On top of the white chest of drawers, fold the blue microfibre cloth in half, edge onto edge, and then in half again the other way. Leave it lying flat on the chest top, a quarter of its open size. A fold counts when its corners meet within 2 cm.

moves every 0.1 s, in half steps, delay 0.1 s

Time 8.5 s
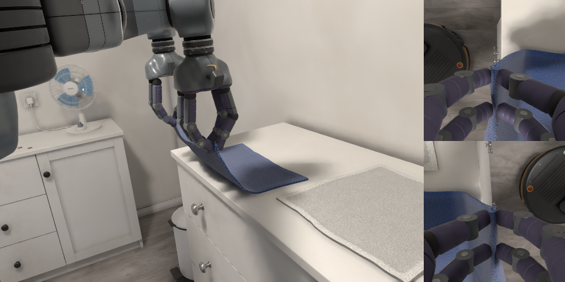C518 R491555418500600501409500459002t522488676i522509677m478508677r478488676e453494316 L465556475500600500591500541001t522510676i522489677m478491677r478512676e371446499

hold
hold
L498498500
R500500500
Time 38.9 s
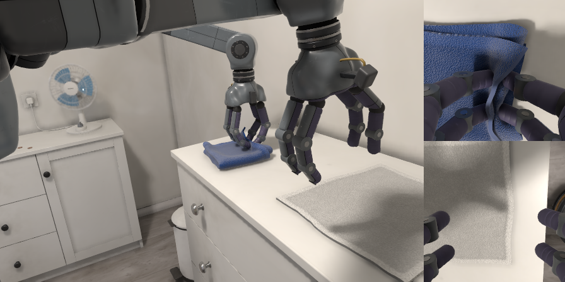C518 R542553378515599507410516460099t522441676i522559676m478559676r478441676e451492301 L515580485500600500592500539003t522514674i522492671m478489673r478513674e420476515

L500498500
Lt500478489r500469483
Lm500529485
hold
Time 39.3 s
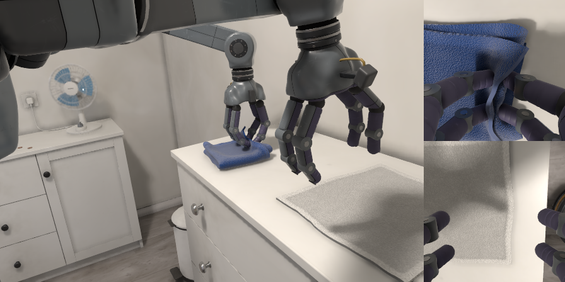C518 R542553378515599507410516460099t522441676i522559676m478559676r478441676e451492301 L515580484500600500592500539003t522515675i522492671m478489673r478512674e420476515

L500498500t500480491i500522489m500526487r500472486
L502496500t500490496i500509497m500513495r500485494
L504494501t500501500i500494503m500497501r500501500
L506494501t500504501i500488504m500491502r500507501
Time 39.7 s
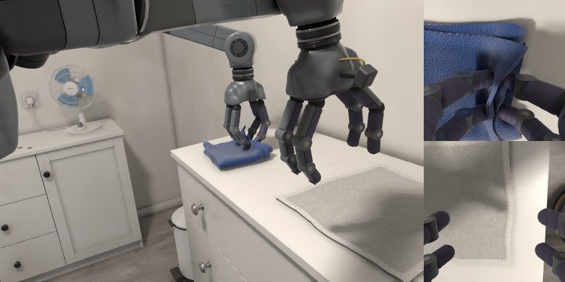C518 R542553378515599507410516460099t522441676i522559676m478559676r478441676e451492301 L515579485500600500592500539006t522516675i522491673m478488674r478514675e420476515

L506494501t500504501i500487504m500490502r500507501
L506496501t500504501i500490503m500492502r500506501
L508498502t500505500i500493501m500493501r500505501
L507498504t500503500i500497500m500497500r500503500
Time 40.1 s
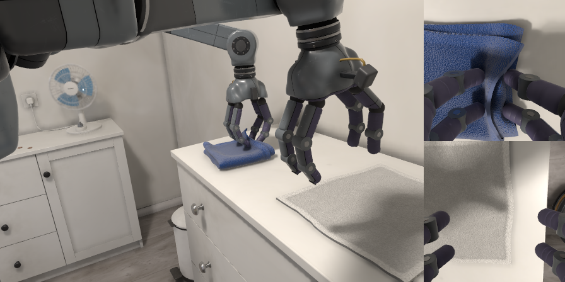C518 R542553378515599507410516460099t522441676i522559676m478559676r478441676e451492301 L517578485500600500592500539024t522521676i522478677m478478676r478521676e421477515

L507500504t500505500i500497499m500496500r500505500
L508500502r500503500
L508500502t500506500i500495500m500495500r500506500
L509500504r500504500
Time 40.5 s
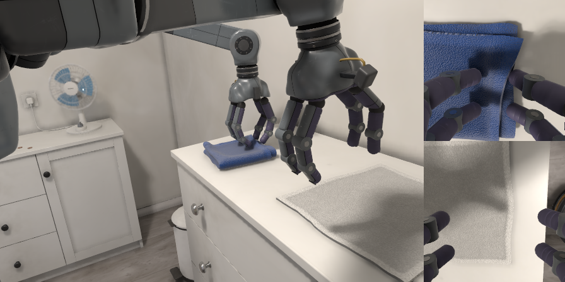C518 R542553378515599507410516460099t522441676i522559676m478559676r478441676e451492301 L518578486500600500592500538032t522526676i522475676m478474676r478526676e422478515

L509500504t500506500i500494500m500494500r500506500
L509500504
L512500503
L512498503
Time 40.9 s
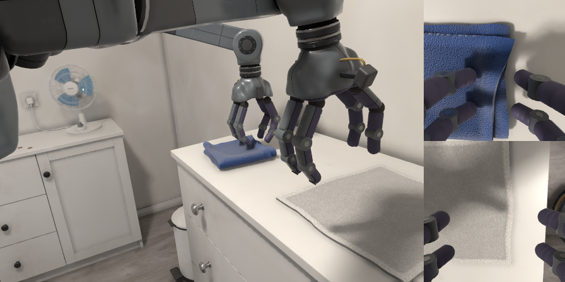C518 R542553378515599507410516460099t522441676i522559676m478559676r478441676e451492301 L521578487500600500592500538043t522532676i522469676m478469676r478531676e424480515

L509498504
hold
hold
hold
L505478505500516500500
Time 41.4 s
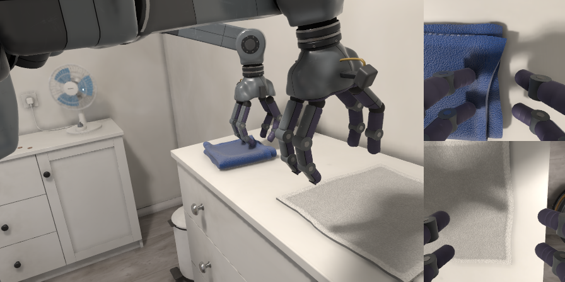C518 R542553378515599507410516460099t522441676i522559676m478559676r478441676e451492301 L522578488500600500592500538044t522532676i522469676m478468676r478531676e425480515

L511462513500532500500t500503500i500496500m500496500r500504500
L514472518498538500500t500512500i500487500m500488500r500512500
L515492522494538500500t500512500i500487500m500488500r500513500
L520502526494536500500
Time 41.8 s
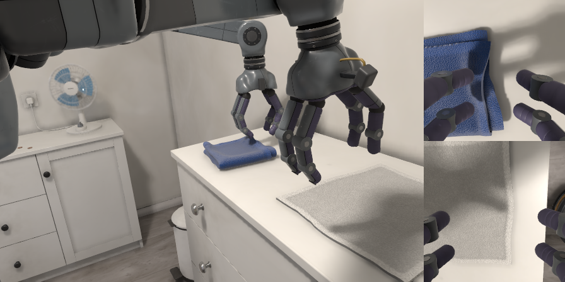C518 R542553378515599507410516460099t522441676i522559676m478559676r478441676e451492301 L524573491500600498599501516057t522539676i522462676m478462676r478538676e425481515

L522504528494536500500
L522504528492536500500m500498500
L522502528492536500500
L518504525494536499500
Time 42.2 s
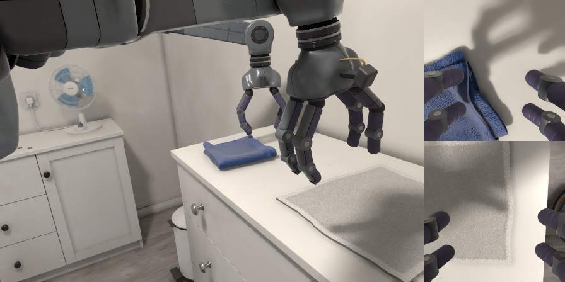C518 R542553378515599507410516460099t522441676i522559676m478559676r478441676e451492301 L529574497498600492599501488069t522544676i522456676m478456676r478545676e428484515

L516506525494536499500
L514508524493536502500
L513510522493536504500
L512516519493536504500
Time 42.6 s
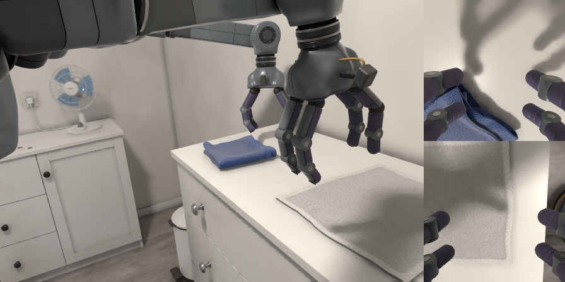C518 R542553378515599507410516460099t522441676i522559676m478559676r478441676e451492301 L533575502494599488592501461070t522544676i522456676m478456676r478545676e433490513

L512518517493536504500
L510518517493536504500
L509516515495534503500
L504510507498520501500
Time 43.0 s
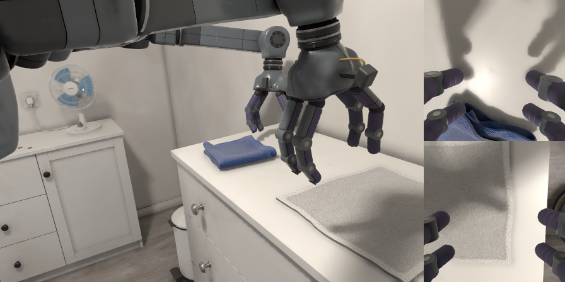C518 R542553378515599507410516460099t522441676i522559676m478559676r478441676e451492301 L535579506487598484578500437070t522544676i522456676m478456676r478545676e440497511

L501502502500506500500
hold
L498498500
L495496497t500496500i500504500m500504500r500496500
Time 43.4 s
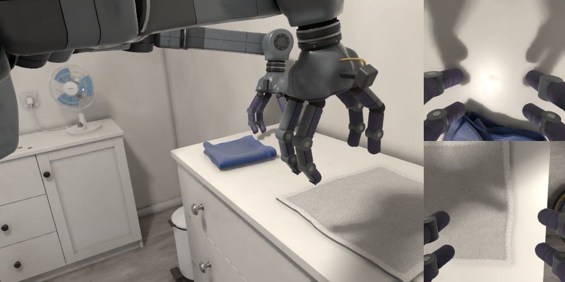C518 R542553378515599507410516460099t522441676i522559676m478559676r478441676e451492301 L535580507486598485574500433070t522544676i522456676m478456676r478545676e440497510

L470482486507500496500t500495500i500505500m500505500r500495500
L444466476517502492500t500495500i500505500m500505500r500495500
L428460474519502490500t500495500i500505500m500505500r500495500e424420524
L420464480519500490500t500499500i500501500m500501500r500499500e419424517
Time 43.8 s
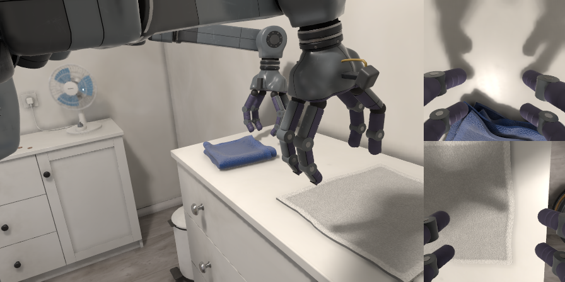C518 R543553378514599507410516460099t522441676i522559676m478559676r478441676e451492301 L528576504490599493573503432060t522540676i522460676m478460676r478540676e428485515

L422478505521500491500t500494499i500508499m500508499r500492499e421428509
L425492535525502492500t500498500i500502500m500502500r500498500e430432501
L437502546527502492500t500495499i500506499m500506499r500494499e439444497
L448506541524502494500t500501500i500499500m500499500r500500501
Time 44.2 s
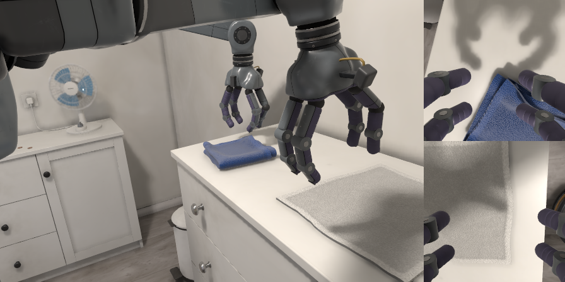C518 R542553378515599507410516460099t522441676i522559676m478559676r478441676e451492301 L511572508497599512573510433051t522535676i522465676m478465676r478535676e412470515

L464520520516502496500t500501500r500501500
L478540497r500501500
L490542489
L499534496
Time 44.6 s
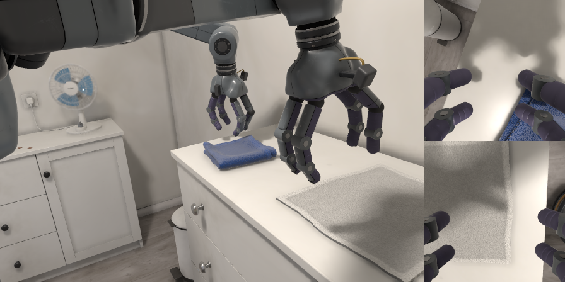C518 R542553378515599507410516460099t522441676i522559676m478559676r478441676e451492301 L504578511501598521573514433052t522536676i522464675m478465676r478535676e410467515

L500524498
L500516498
hold
L498502500
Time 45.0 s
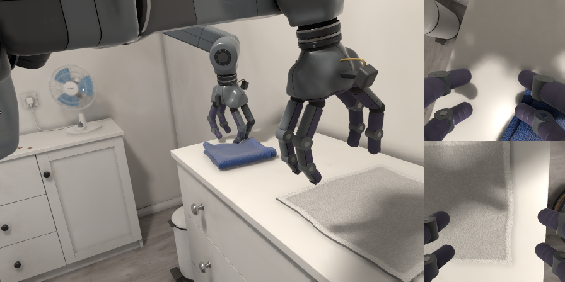C518 R542553378515599507410516460099t522441676i522559676m478559676r478441676e451492301 L504582511501598521573514433052t522536676i522464675m478464676r478535676e412468515

hold
Lr500501500
hold
L500502500r500502501
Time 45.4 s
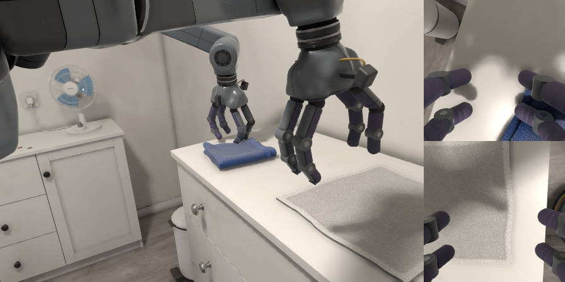C518 R542553378515599507410516460099t522441676i522559676m478559676r478441676e451492301 L504583511501598520573514433052t522536676i522464675m478464676r478535675e412468515

L500504500
L495504511
L490504524
L484504537
L480502547
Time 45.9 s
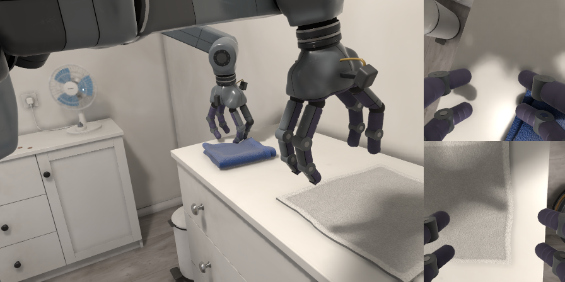C518 R542553378515599507410516461099t522441676i522559676m478559676r478441676e451492301 L503583514501598520573513433052t522536676i522464675m478464676r478536676e410467515

L479502552
L481502551r500500501
L484484537
L492464515
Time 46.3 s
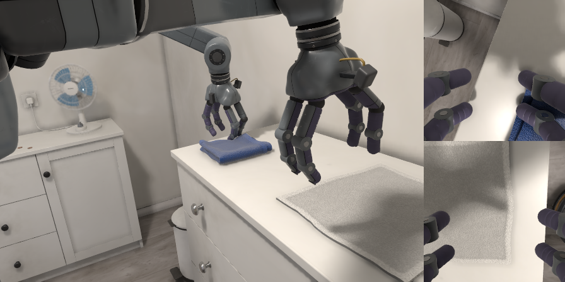C518 R542553378515599507410516460099t522441676i522559676m478559676r478441676e451492301 L499582524501598520573513433052t522536676i522464675m478464676r478537676e406464514

L496460499496508501500r500499500e476492498
L494468490489518501500r500499499e475500500
L492478482485524500500e473500499
L491484471484528500500e475502500
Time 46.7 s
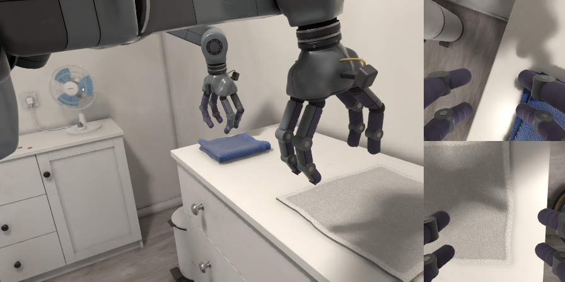C518 R542553378515599507410516460099t522441676i522559676m478559676r478441676e451492301 L497575523502599515567510426052t522536676i522464675m478464676r478536676e400463514

L491486463481530501500
L488488458481528501500
L487492455481528501500
L488494458483528502500
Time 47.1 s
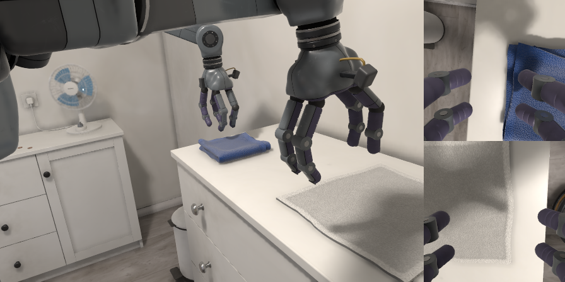C518 R542553378515599507410516460099t522441676i522559676m478559676r478441676e451492301 L495572514503600501548499412052t522536676i522464675m478464676r478536676e395464514

L492496473487518501500
L497500489
hold
L500500500500500500500
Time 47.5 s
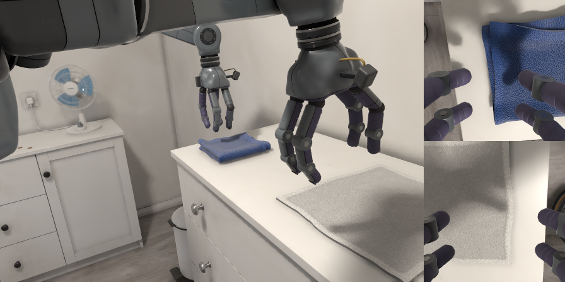C518 R542553378515599507410516460099t522441676i522559676m478559676r478441676e451492301 L494572509502600493538493408052t522536676i522464675m478464676r478536676e394464514

Lt500502500i500498500m500498500r500502500
L511512497495488497500
L522530493487476493500
L520542495485478492500
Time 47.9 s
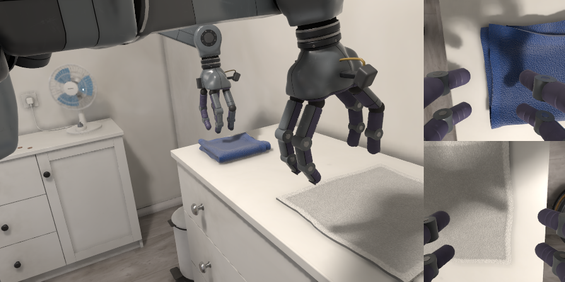C518 R542553378515599507410516460099t522441676i522559676m478559676r478441676e451492301 L496575508506599489546488412056t522537676i522463675m478463676r478537676e396466515

L508546500487488493500
L500536500493496496500
L498524500497498497500
hold
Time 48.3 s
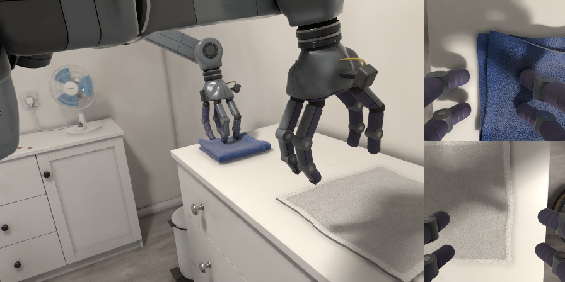C518 R542553378515599507410516460099t522441676i522559676m478559676r478441676e451492301 L498583508510598483551481416056t522537676i522463675m478463676r478537676e397469516

L500502500
hold
hold
L500502498497500497500t500498500i500502500m500502500r500498500
L501502496493500496500t500496499i500506499m500506499r500493499
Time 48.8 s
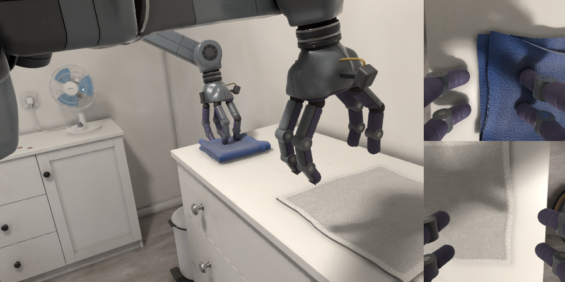C518 R542553378515599507410516460099t522441676i522559676m478559676r478441676e451492301 L498583508510598483551480416056t522538676i522463675m478463676r478537676e396470516

L501502494495500497500t500486497i500519496m500519496r500480496
L503502495497500497500t500477493i500531490m500532490r500468489
L503500495t500475492i500534488m500534487r500466487
L501498494501500502500t500481494i500525491m500525491r500475490
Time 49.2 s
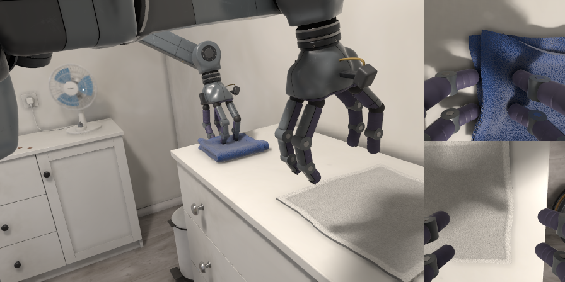C518 R542553378515599507410516460099t522441676i522559676m478559676r478441676e451492301 L499584507513597479550476417016t522520671i522485670m478485670r478515670e396471516

L501496494507500504500t500491499i500509499m500513497r500487497
L504494493513500505500t500496501i500502502m500507500r500493500
L504494493515500508500t500498501i500500502m500504500r500496501
L504496493512500509500t500499501i500500502m500503500r500498501
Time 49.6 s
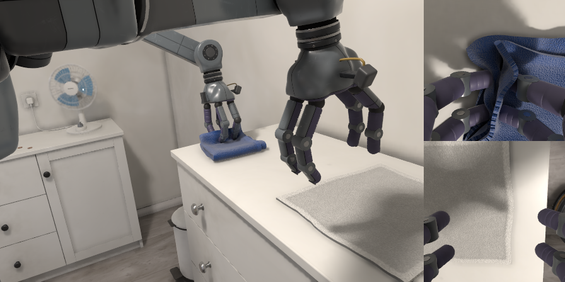C518 R542553378515599507410516460099t522441676i522559676m478559676r478441676e451492301 L499583506509598485551483416008t522516673i522489671m478486672r478513671e399469515

L504498493509500506500t500500501i500498502m500501501r500500502
L504498493t500501501i500497502m500500501r500501502
Lt500501501i500497502m500500501r500501502
Li500497501m500500501r500502501
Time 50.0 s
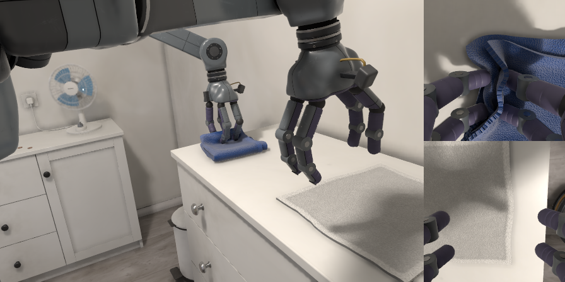C518 R542553378515599507410516460099t522441676i522559676m478559676r478441676e451492301 L500582505506599491551489415012t522517674i522486674m478484674r478515674e401468515

Lt500501501i500498501m500499501
Li500498501r500502501
hold
hold
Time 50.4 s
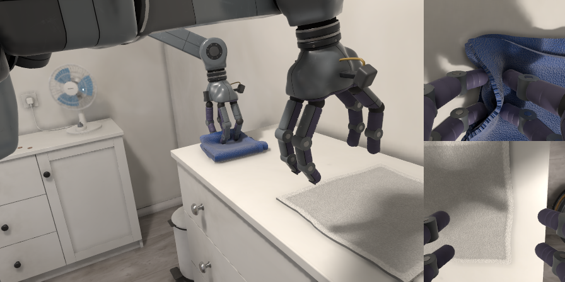C518 R542553378515599507410516460099t522441676i522559676m478559676r478441676e451492301 L500582505506599491551489415016t522518675i522483675m478483675r478516675e401468515

hold
Li500499500m500499500
Lt500494498i500508497m500508497r500492497
Lt500486495i500520492m500520492r500480492
Lt500478490i500531484m500531484r500470484
L500500500t500479490i500529485m500531483r500470484
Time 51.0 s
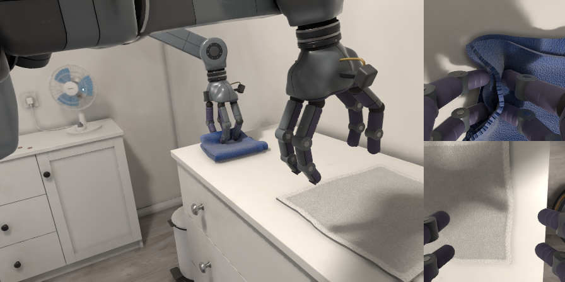C518 R542553378515599507410516460099t522441676i522559676m478559676r478441676e451492301 L500582505506599490551489415006t522513674i522489673m478486674r478512674e401468515

L500488498503500503500e500504502
L504470493505500503500m500530484
L508454484507500504500
L513444474507500504500
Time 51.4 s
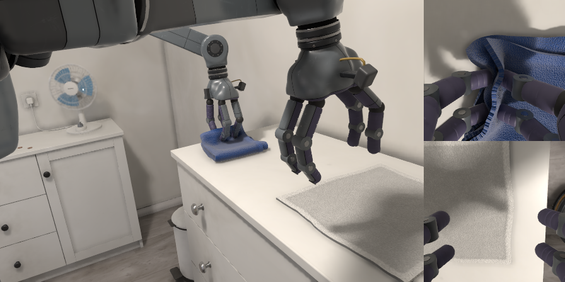C518 R542553378515599507410516460099t522441676i522559676m478559676r478441676e451492301 L500578504504600493552492415004t522512673i522489673m478487674r478511673e401468515

L521440464505500503500i500528485
L528442453505500503500
L532450446505502503500
L536458441505500503500m500531484
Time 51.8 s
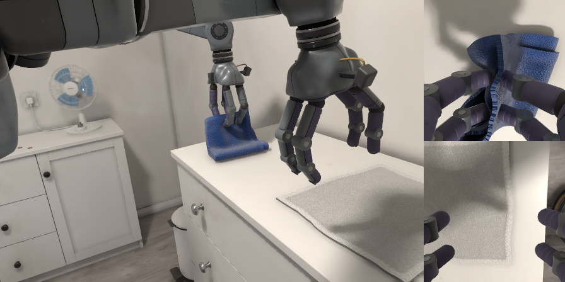C518 R542553378515599507410516460099t522441676i522559676m478559676r478441676e451492301 L505565496502600498552497414004t522512673i522489673m478487674r478511673e406467515

L537470437503500503500
L536482439
L533490444
L530494446500500500500
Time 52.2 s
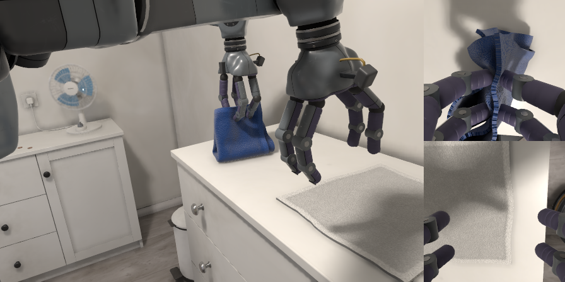C518 R542553378515599507410516460099t522441676i522559676m478559676r478441676e451492301 L513559482500600500551500414004t522512673i522489673m478487674r478511673e416473516

L522498460
hold
hold
L498498500
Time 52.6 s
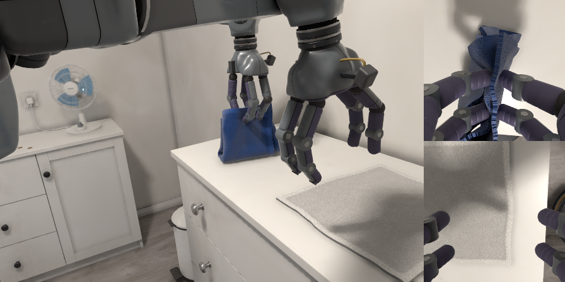C518 R542553378515599507410516460099t522441676i522559676m478559676r478441676e451492301 L517559476500600500552500414004t522512673i522489673m478487674r478511673e420476515

hold
Lr500471485
hold
hold
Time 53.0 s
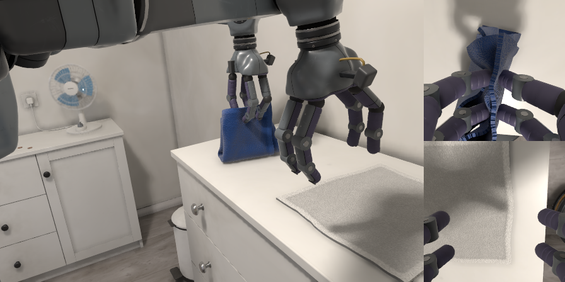C518 R542553378515599507410516460099t522441676i522559676m478559676r478441676e451492301 L517559476500600500551500414004t522512673i522489673m478487674r478511673e420476515

hold
hold
hold
hold
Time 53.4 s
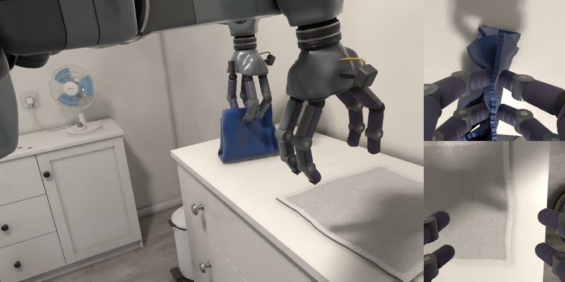C518 R542553378515599507410516460099t522441676i522559676m478559676r478441676e451492301 L517559476500600500551500414004t522512673i522489673m478487674r478511673e420476515

L483502527
L468504554e456474501
L461506564502500500500
L459514564503500503500
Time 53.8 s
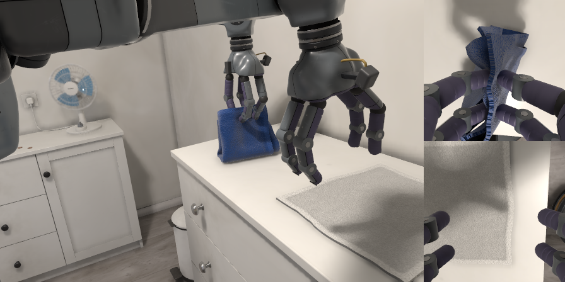C518 R542553378515599507410516460099t522441676i522559676m478559676r478441676e451492301 L513560483500600500552500414004t522512673i522489673m478487674r478511673e413471516

L462526561507500506500
L467536556509500506500
L474540547511500505500
L478538540511500505500t500481491
